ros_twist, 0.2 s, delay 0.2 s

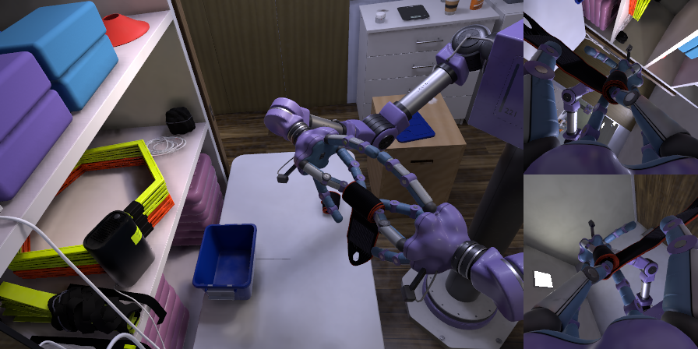R 687 -85 545, 0 98 -22, -98 -5 -20, 3, tips 0 -8 182, 116 0 177, 1 15 182, -115 0 177. L 686 -5 547, 0 -97 -23, 98 -4 20, 3, tips 0 9 182, 116 0 177, 0 -14 184, -116 0 177. Camera 1078 303 1140, -30 -66 -69, -83 54 -15

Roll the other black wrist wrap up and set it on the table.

right_twist: {linear: {x: 0.000, y: 0.000, z: 0.000}, angular: {x: 0.00, y: 0.00, z: 0.00}}
right_gripper: {position: 0.000}
right_thumb: {thumb_x: 0.000, thumb_y: 0.000, thumb_z: 0.000}
right_index: {index_x: 0.000, index_y: 0.000, index_z: 0.000}
right_middle: {middle_x: 0.000, middle_y: 0.000, middle_z: 0.000}
right_ring: {ring_x: 0.000, ring_y: 0.000, ring_z: 0.000}
left_twist: {linear: {x: 0.000, y: 0.000, z: 0.000}, angular: {x: 0.00, y: 0.00, z: 0.00}}
left_gripper: {position: 0.000}
left_thumb: {thumb_x: 0.000, thumb_y: 0.000, thumb_z: 0.000}
left_index: {index_x: 0.000, index_y: 0.000, index_z: 0.000}
left_middle: {middle_x: 0.000, middle_y: 0.000, middle_z: 0.000}
left_ring: {ring_x: 0.000, ring_y: 0.000, ring_z: 0.000}
